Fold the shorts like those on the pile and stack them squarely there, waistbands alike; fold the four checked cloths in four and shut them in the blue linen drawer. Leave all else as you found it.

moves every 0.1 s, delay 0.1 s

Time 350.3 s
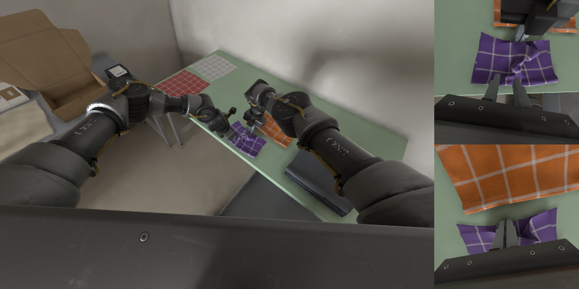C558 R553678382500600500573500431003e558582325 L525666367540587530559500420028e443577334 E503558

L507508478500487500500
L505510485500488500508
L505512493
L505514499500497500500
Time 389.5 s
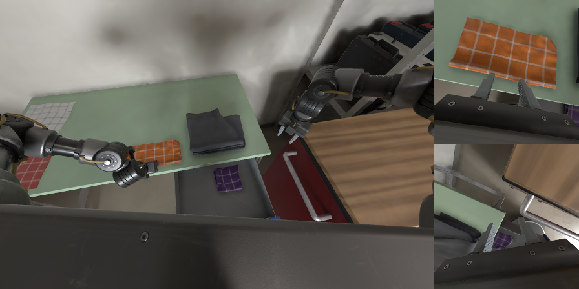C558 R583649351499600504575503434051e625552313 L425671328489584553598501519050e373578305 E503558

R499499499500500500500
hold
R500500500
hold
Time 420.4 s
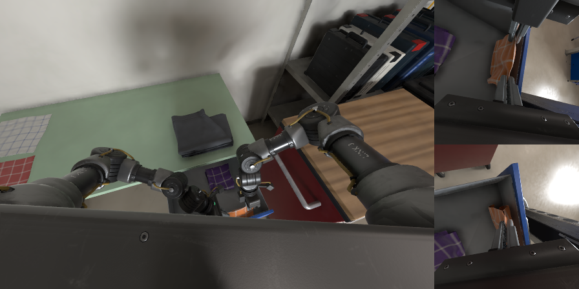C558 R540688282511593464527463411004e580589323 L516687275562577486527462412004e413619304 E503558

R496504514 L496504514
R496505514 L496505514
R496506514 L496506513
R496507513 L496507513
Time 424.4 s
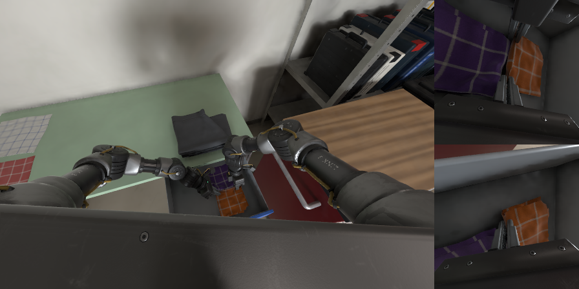C558 R531711311511593464527463411012e560601317 L507710304562577486527462411004e415618306 E503558

R500497502500500500508 L499498501500500501512
R500496502
L499498501
R500497501 L498498500
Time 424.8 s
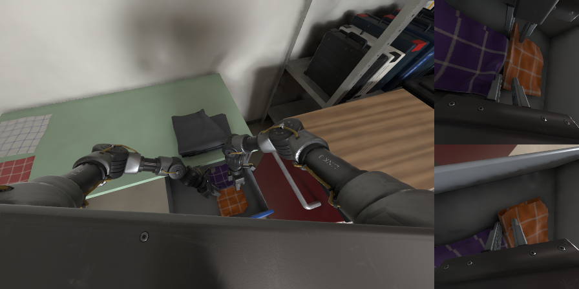C558 R531710312511593464527463411022e560600317 L506710304561578486527463411021e415617307 E503558

R501497501 L498498501
R504496502501501500500 L495498500501500500500
R506497503501501501500 L493498499502500500500
R509497504502500501500 L490497498
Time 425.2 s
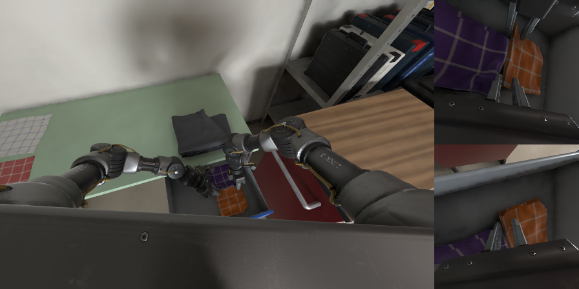C558 R532709312511593465527463411022e561599318 L505709304561578486527463411021e414617307 E503558

R509497503502500501506 L490497497502500501507
R510496503502500500500 L489496497502500501500
R509495503502500501500 L489494497503500501500
R509492503504500501500 L489491496503500501500e487493501
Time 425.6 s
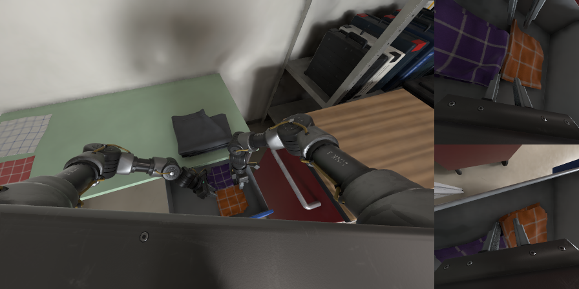C558 R535707313510594467527466410028e566598319 L501707303560579489528466410028e409616306 E503558

R508489501505500501500 L489489495504500501500e486492501
R507486499505500502500 L490486494505500501500
R506483498505500502500e520485506 L491484494506500502500
R506481497506500502500e520483506 L494482493506500502500
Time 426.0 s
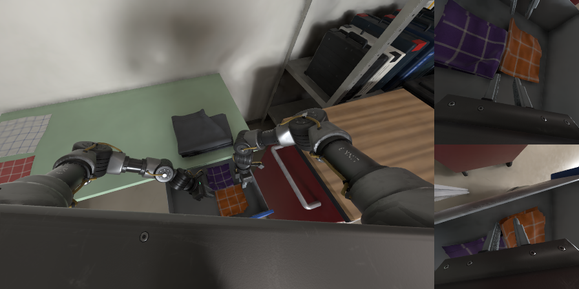C558 R539703314508596474528472408028e574594321 L497702301559581494528472408028e403613306 E503558

R506480495506500502500 L496480492506500502500
R506478493506500502500 L497478490507500502500
R506476491507500502500 L499475488507500502500
R507473488507500502500 L501473486507500502500
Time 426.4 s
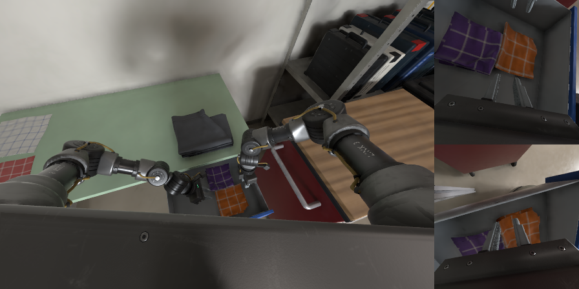C558 R541693311505598483529483406028e585586323 L495693297556583502529483406028e398610305 E503558

R506473487507500502500 L502473486507500502500
R504482491 L501482491
R501493496 L501492496502500501500
R500499499500500500500
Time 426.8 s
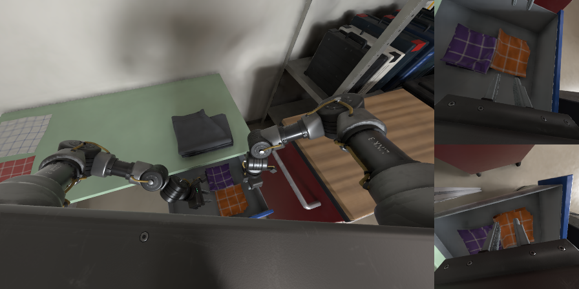C558 R543686308503599490529490405028e590582324 L495686294554584507529489405028e396609305 E503558

hold
hold
L500500500
R500499500 L498499500499498500500
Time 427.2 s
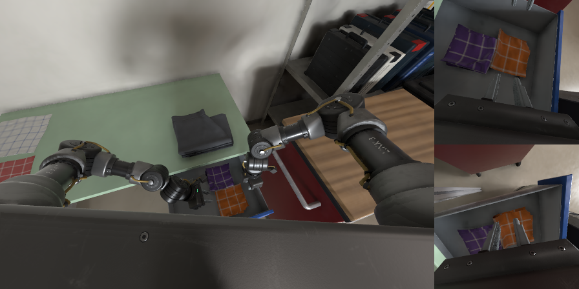C558 R543686308503599490529490405028e590582323 L496686293554584507529489405028e397609305 E503558

R500496502 L495496500498495501500
R500493504500501500500 L492494500497492502500
R500492504501502500500 L491492500496490502500
R500492504 L491492499495489502500
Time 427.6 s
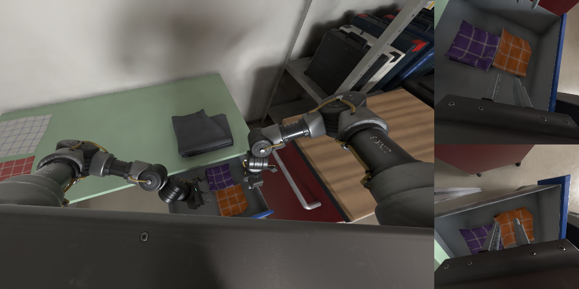C558 R543684308503599490528490405028e590581324 L494684293552585509536487408028e396608305 E503558

R499491504501502500500 L491491499494489502500
R499490504 L490491501494488503500
R499490504501502500500 L489491502494487503500
R499490505501502500505 L489490502494486503505
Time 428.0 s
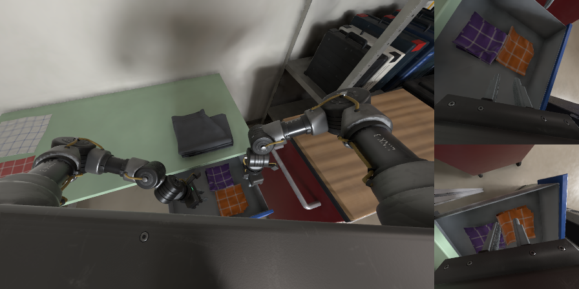C558 R543681310503600491526491404028e591578324 L490681294548587510551482416028e394606306 E503558

R499490505501502500500 L489489502494486503500
R499489505501502501500 L489489503494486503500e507485516
R499489505501502501500 L489489503493485504500e510483519
R499488505501502500500 L489489504493484504500e513481521
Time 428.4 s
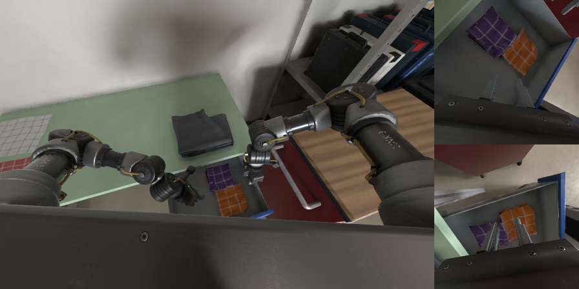C558 R542676312502600493523493403033e592575325 L485676295543590512567478429033e395602310 E503558

R499488506501502500500 L490488505492484504500e515480521
R498488505501503500505 L490489505492483504504e517479522
R499488505501503500500 L490488506492482504500
R499488505502503500500e499487503 L491488507492482504500
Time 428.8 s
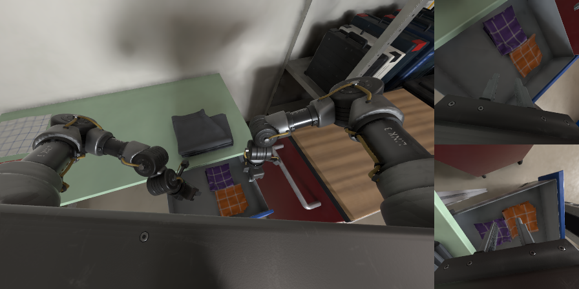C558 R542672314502600494520494402038e592572326 L481672296535593511582475449035e400594317 E503558

R499488506 L492488507492482505500
R498488505501503500500 L494489508492482505500
R498488505501504500500 L495488509493481504500
R498488505501505500500 L495488511494480503500
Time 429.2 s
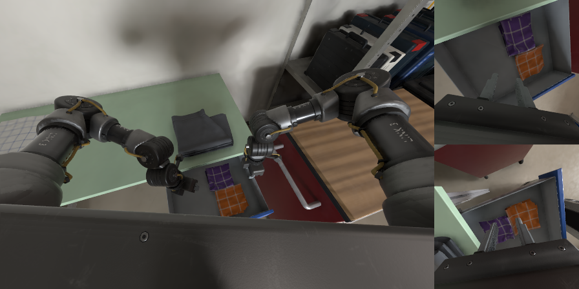C558 R541667316501600496516496401038e592567327 L478667300528596509593476473037e407585325 E503558

R498487505501506500500 L496488512495479503500
R498487505500506500504 L496488513496479502505
R498488504500506500500 L497488513496479502500
R498489504500507500500 L497488515496480502500
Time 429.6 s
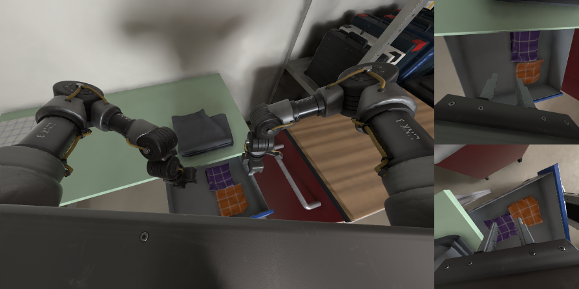C558 R540662318501600497508497400042e592564327 L476662304522597510597478502037e411577330 E503558

R497488504501507500500 L497488516496480503500
R497488504501507500500 L497488517496480503500
R497489504501506500500 L498488518496479502500e507478505
R498490504500506500500 L499489519496480502500e504478505
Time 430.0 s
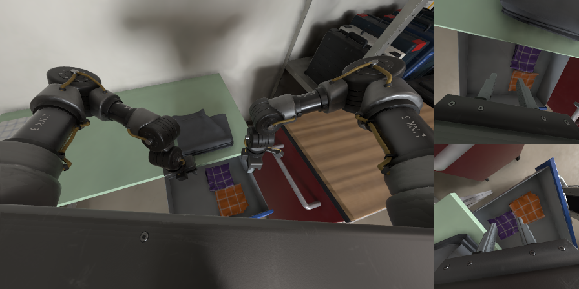C558 R539657320501600498499498400042e592560328 L475657311516598510594482530042e414569332 E503558

R497489504500506500500 L499489519497480502500
R497489504500506500500 L499490519497481502500
R497490503501506500500 L500490519497481502500
R497491503501506500500 L500490520496482502500
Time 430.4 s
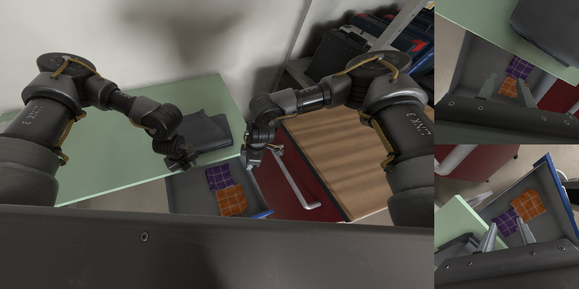C558 R538653322500600498491498400042e592558328 L475653318511599509583486555042e416562334 E503558

R497491503500506500500 L500490520496482502500
R497491503500505500500 L501491520497483502500
R497491503500505500500 L502492520497484502500
R497492502501505500500 L502492520497484502500
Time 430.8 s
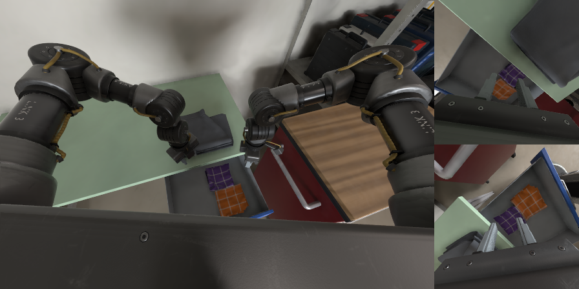C558 R537649323500600499482499402042e591554328 L475649327506600506565492575042e417556335 E503558

R497493502501505500500 L502492520498485502500
R497493502500505500500 L503492519498486501500
R497493502500504500500 L503494518498486501500
R497493502500504500500 L503494517498487501500
